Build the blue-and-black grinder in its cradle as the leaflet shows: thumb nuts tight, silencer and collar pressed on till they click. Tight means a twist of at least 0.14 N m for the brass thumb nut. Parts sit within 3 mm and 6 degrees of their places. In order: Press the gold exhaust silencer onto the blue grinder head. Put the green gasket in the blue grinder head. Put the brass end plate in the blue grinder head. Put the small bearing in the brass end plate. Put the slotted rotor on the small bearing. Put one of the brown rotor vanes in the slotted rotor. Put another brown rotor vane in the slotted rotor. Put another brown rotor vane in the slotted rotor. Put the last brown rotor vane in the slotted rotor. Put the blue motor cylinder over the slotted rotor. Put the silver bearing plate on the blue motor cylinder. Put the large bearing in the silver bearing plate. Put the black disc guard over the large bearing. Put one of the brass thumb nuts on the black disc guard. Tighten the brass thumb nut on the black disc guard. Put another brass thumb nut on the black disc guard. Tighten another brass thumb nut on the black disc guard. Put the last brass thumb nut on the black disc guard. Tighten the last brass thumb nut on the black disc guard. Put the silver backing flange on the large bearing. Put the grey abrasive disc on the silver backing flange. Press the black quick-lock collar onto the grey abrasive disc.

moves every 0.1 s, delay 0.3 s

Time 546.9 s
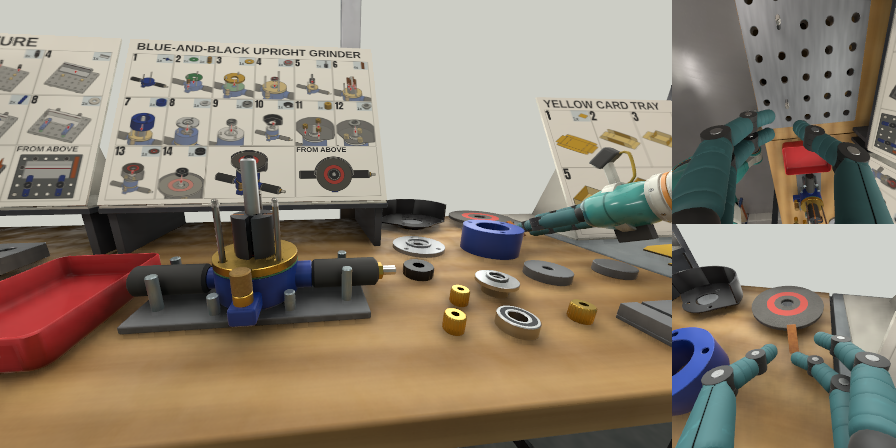C516 R585528350472547584594496533027t500484645i512542648m488515646e623515231 L376486281500600500507500600019t500519645i512482646m488482647e360442210 E494516

Ri500504499
R499502501i500505499
R498503503i500505499
R497503505
R498501505i500502500
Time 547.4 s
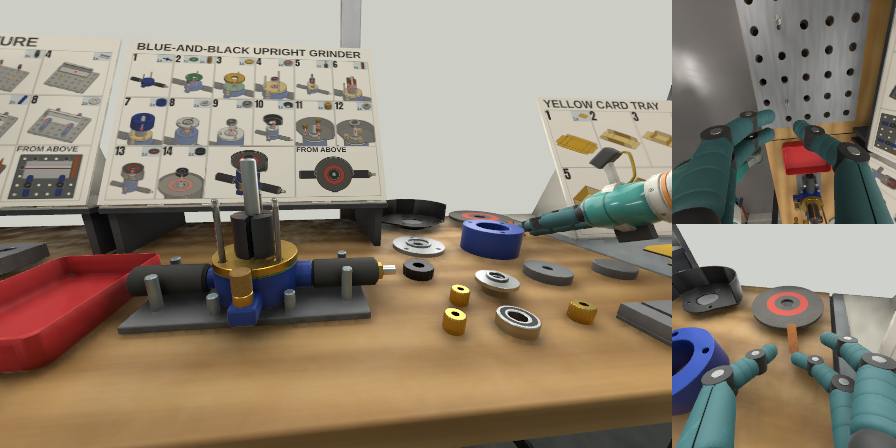C516 R585528350472547584594496533031t500484645i512548647m488515646e623515231 L376486281500600500507500600019t500519645i512482646m488482647e360442210 E494516

R498500505
R498500505
R497500505
R497500505
R498500505
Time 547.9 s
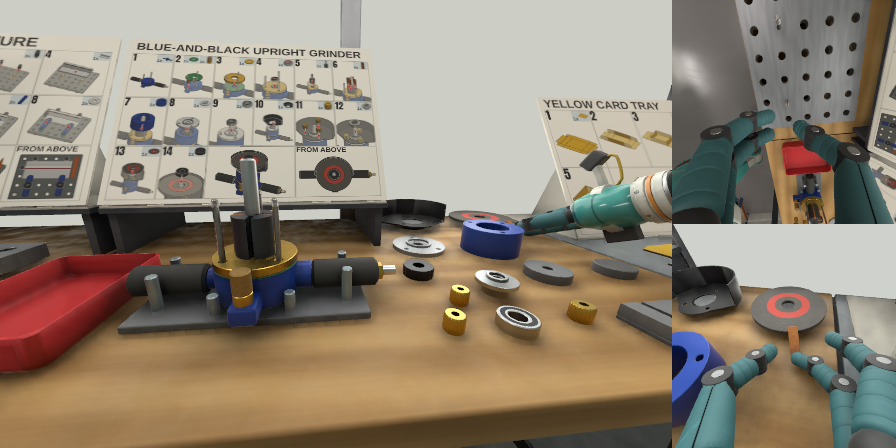C516 R584529353472547584594496533033t500484645i512553647m488515646e622516233 L376486281500600500507500600019t500519645i512482646m488482647e360442210 E494516

R498500505
R498500505
R498500505
hold
hold
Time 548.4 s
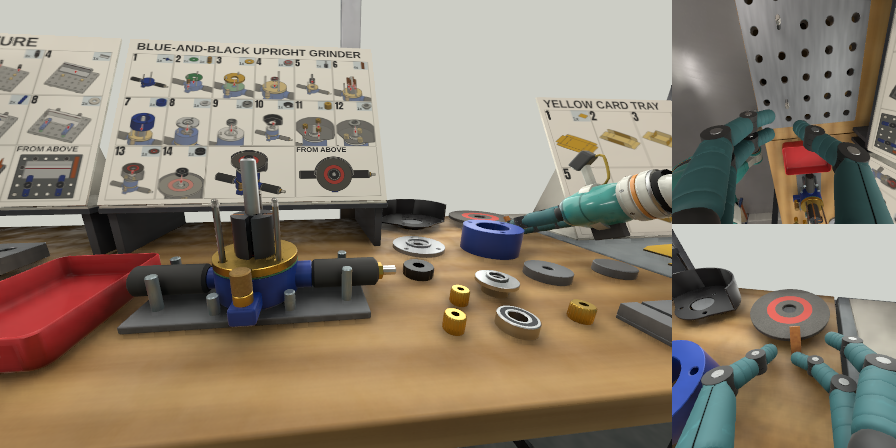C516 R583529355472547584594497533033t500484645i512553647m488515646e621517236 L376486281500600500507500600019t500519645i512482646m488482647e360442210 E494516

R500500500
hold
hold
hold
hold
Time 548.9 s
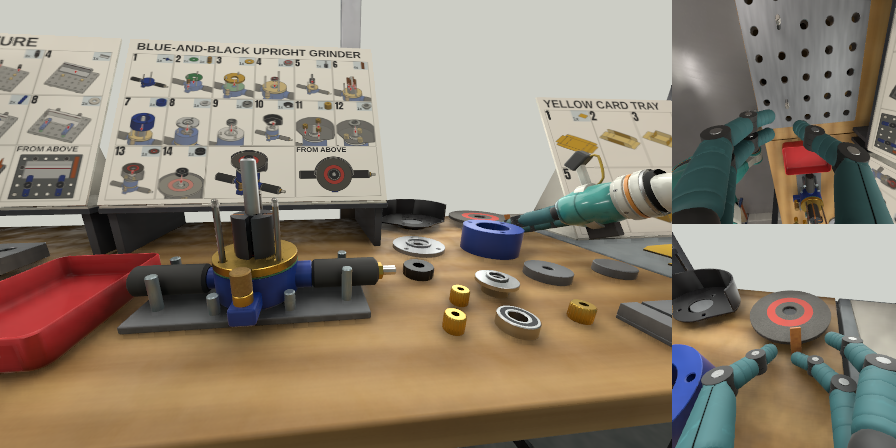C516 R582529356473547584594496533033t500484645i512553647m488515646e621517237 L376486281500600500507500600019t500519645i512482646m488482647e360442210 E494516

R500500501
hold
R499500502
R499500502
R499500502
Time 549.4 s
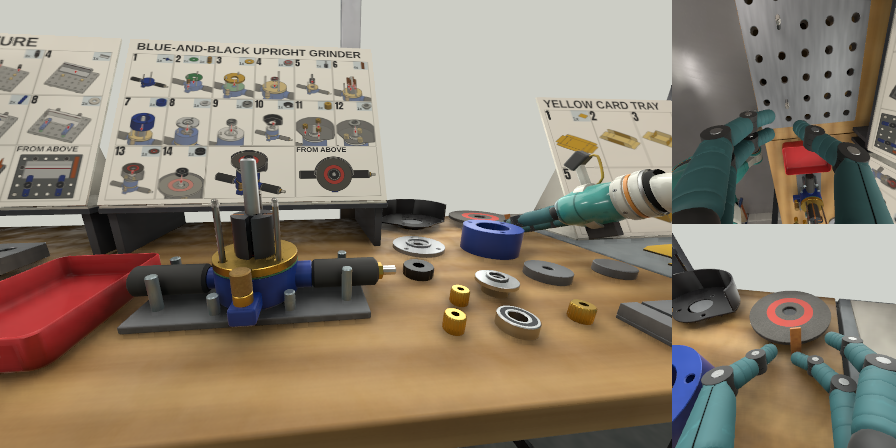C516 R582529357473547584594496533033t500484645i512553647m488515646e621517238 L376486281500600500507500600019t500519645i512482646m488482647e360442210 E494516

R499500502
hold
hold
hold
R501499499
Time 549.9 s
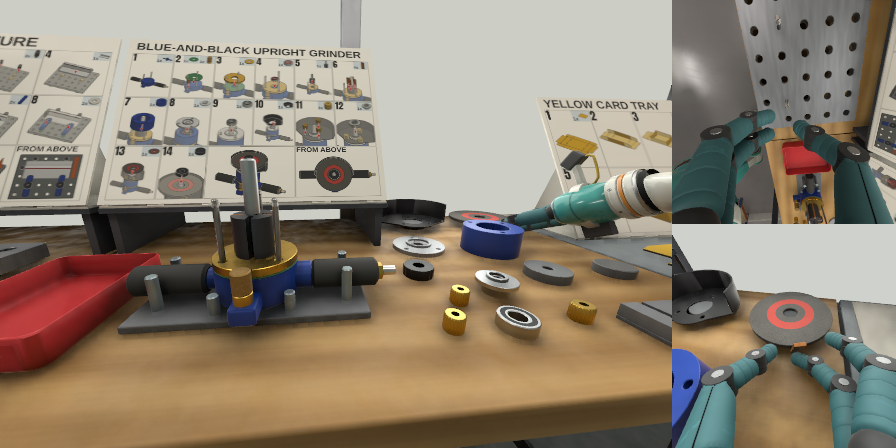C516 R582529357472547584594496533033t500484645i512553647m488515646e620517239 L376486281500600500507500600019t500519645i512482646m488482647e360442210 E494516

R501499498
R502499497
R503498495
R503497493
R503497492
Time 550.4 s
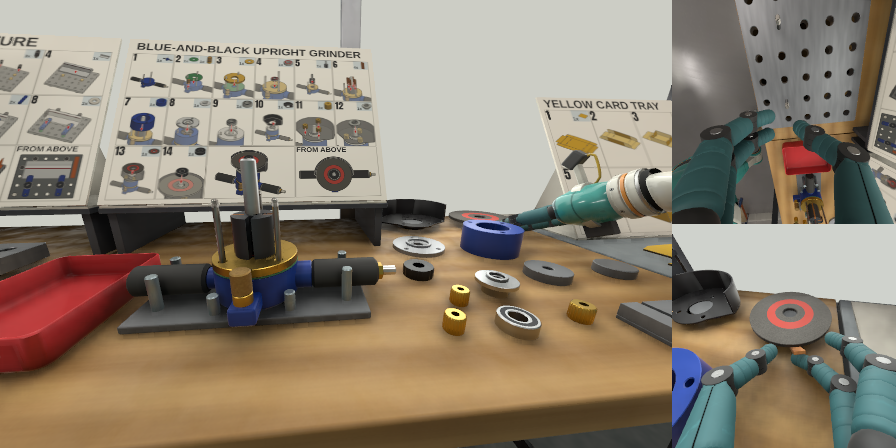C516 R582529357472547584594497533033t500484645i512553647m488515646e621517238 L376486281500600500507500600019t500519645i512482646m488482647e360442210 E494516

R503497492
R503497493
hold
R500499499
hold
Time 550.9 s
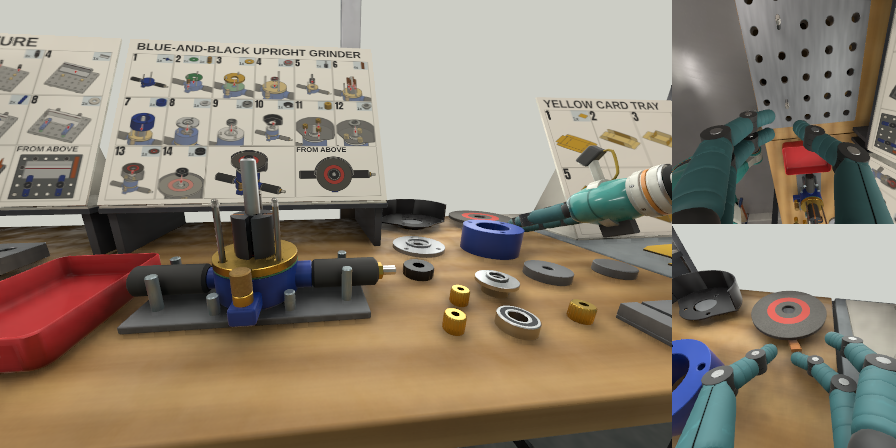C516 R584527353473547584594496533033t500484645i512553647m488515646e622516235 L376486281500600500507500600019t500519645i512482646m488482647e360442210 E494516

hold
hold
hold
R500499501
R499498502
R499498503
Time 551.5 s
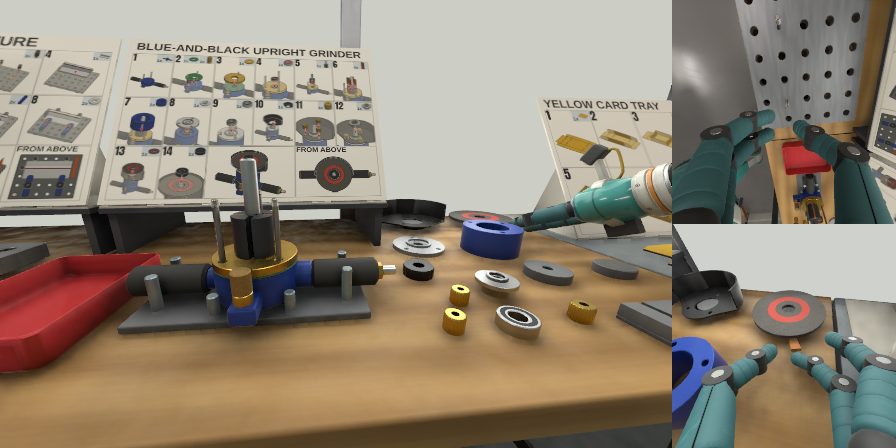C516 R584527352472547584594496533033t500484645i512553647m488515646e623516234 L376486281500600500507500600019t500519645i512482646m488482647e360442210 E494516

R499498503
R498498502
R498498502
R499497503
R499497503
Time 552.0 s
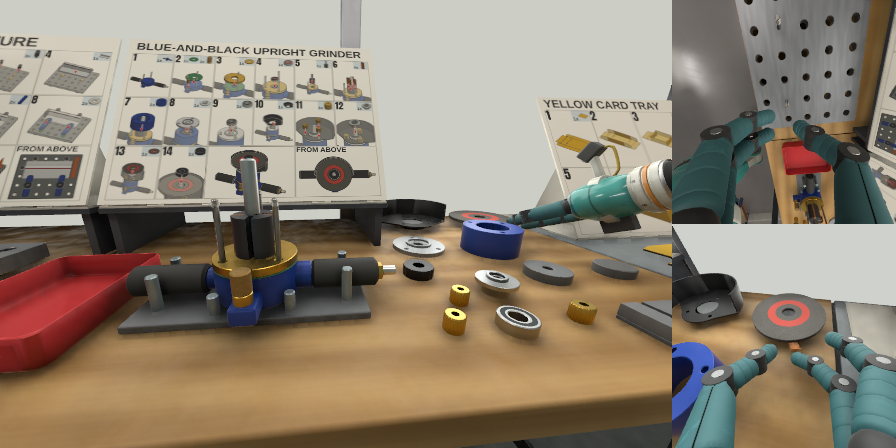C516 R583526354472547584594497533033t500484645i512553647m488515646e622516235 L376486281500600500507500600019t500519645i512482646m488482647e360442210 E494516

R499498503
R499498503
R498498503
R498498503
R499498503
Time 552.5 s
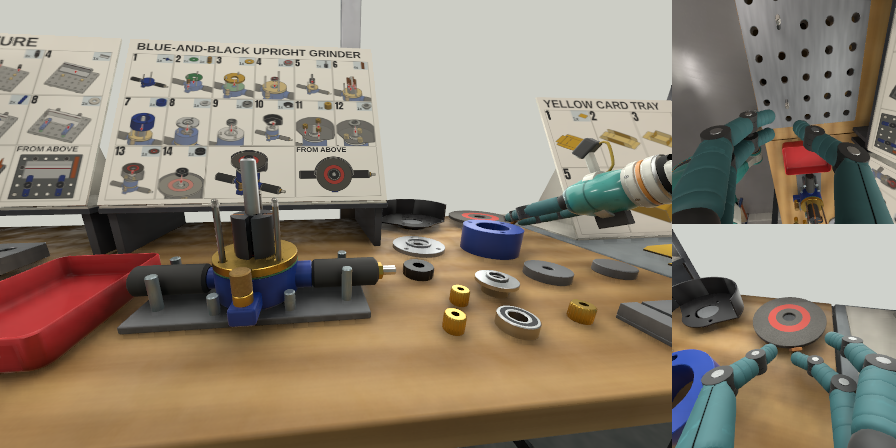C516 R583525355473547584594496533033t500484645i512553647m488515646e622515237 L376486281500600500507500600019t500519645i512482646m488482647e360442210 E494516

R499498503
R499498503
R499499502
R499499501
hold
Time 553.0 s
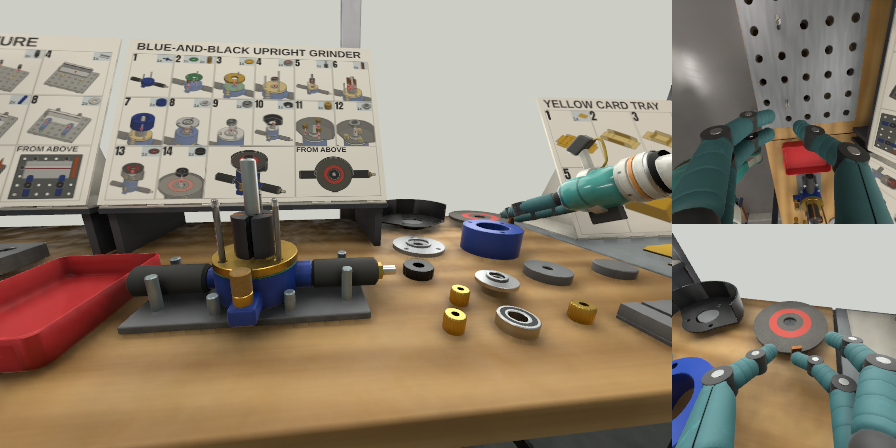C516 R582523357472547584594497533033t500484645i512553647m488515646e622515239 L376486281500600500507500600019t500519645i512482646m488482647e360442210 E494516

hold
hold
R500500501
R500500502
R499500502
hold
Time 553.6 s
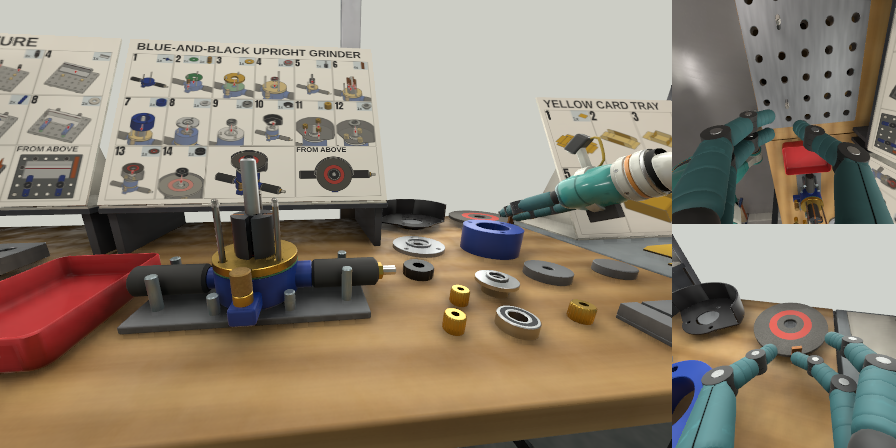C516 R582523357473547584594497533033t500484645i512553647m488515646e622515240 L376486281500600500507500600019t500519645i512482646m488482647e360442210 E494516

hold
R500500501
hold
hold
hold
